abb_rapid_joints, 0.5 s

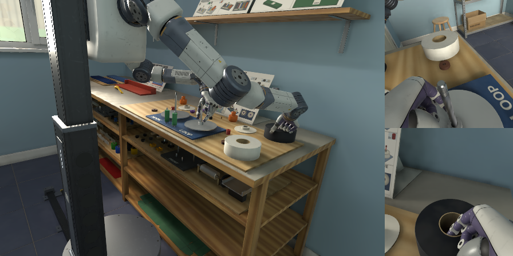R joints 30 40 -23 54 88 -49 -18, 627 -385 856, 0 52 -85, 100 0 0, 24, tips 16 20 124, 15 73 125, 7 44 71, -10 40 63, -21 40 57. L joints 40 3 -53 64 75 -79 -41, 436 -95 866, -43 0 -90, 0 100 1, 19, tips 15 -23 124, 15 -70 125, 7 -43 68, -10 -42 59, -22 -40 54. Torso joints 810. Base. Camera -333 -915 1208, 62 71 -33, 77 -64 5
T_ROB_R: MoveAbsJ [29.9,40.4,-22.8,53.8,88.0,-49.2,-17.5], vmax, fine, tool0;
T_ROB_R: g_MoveTo 23.5;
T_ROB_R: Set_thumb [15.6,19.7,124.2];
T_ROB_R: Set_index [15.1,72.6,125.1];
T_ROB_R: Set_middle [6.5,44.0,71.3];
T_ROB_R: Set_ring [-10.1,40.3,63.3];
T_ROB_R: Set_little [-20.9,39.5,57.1];
T_ROB_L: MoveAbsJ [39.9,2.7,-53.3,64.2,75.2,-79.2,-41.1], vmax, fine, tool0;
T_ROB_L: g_MoveTo 19.1;
T_ROB_L: Set_thumb [15.1,-22.7,124.3];
T_ROB_L: Set_index [15.3,-70.3,125.2];
T_ROB_L: Set_middle [6.8,-43.2,68.3];
T_ROB_L: Set_ring [-10.3,-41.6,59.4];
T_ROB_L: Set_little [-22.1,-40.5,53.8];
Set_torso [810.4];
Set_base [0.0,0.0,0.0];

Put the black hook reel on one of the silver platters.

T_ROB_R: MoveAbsJ [26.0,47.7,-26.2,74.0,84.5,-48.9,-1.2], vmax, fine, tool0;
T_ROB_R: g_MoveTo 8.4;
T_ROB_R: Set_thumb [16.7,41.4,119.3];
T_ROB_R: Set_index [17.3,51.5,120.1];
T_ROB_R: Set_middle [6.6,44.0,65.8];
T_ROB_R: Set_ring [-10.0,40.6,58.0];
T_ROB_R: Set_little [-20.9,39.6,53.8];
T_ROB_L: MoveAbsJ [44.4,9.2,-45.8,61.6,77.9,-80.1,-38.5], vmax, fine, tool0;
T_ROB_L: g_MoveTo 21.7;
T_ROB_L: Set_thumb [15.2,-21.5,124.3];
T_ROB_L: Set_index [15.3,-71.8,125.2];
T_ROB_L: Set_middle [6.1,-43.3,74.5];
T_ROB_L: Set_ring [-10.3,-41.8,64.5];
T_ROB_L: Set_little [-21.7,-39.9,58.0];
Set_base [-0.1,0.0,0.0];
